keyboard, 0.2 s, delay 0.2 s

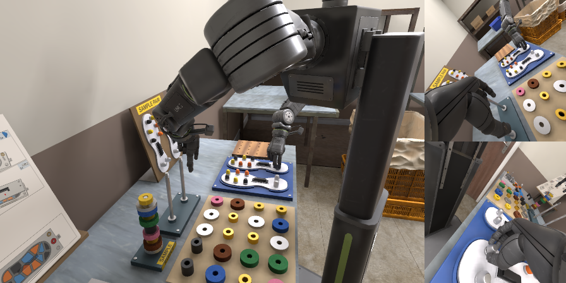R 258 527 942, 1 100 1, -44 1 -90, 12, tips 11 26 104, 20 50 105, 5 50 104, -9 36 47, -18 35 43. L -63 334 631, 0 100 0, -14 0 -99, 38, tips 13 -5 104, 12 -73 105, 5 -36 63, -9 -33 55, -18 -33 50. Base. Camera 572, -1 40 92, 100 3 0

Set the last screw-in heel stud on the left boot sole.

R> a1 e15 x12 thumb 1 1 -1 L> x1
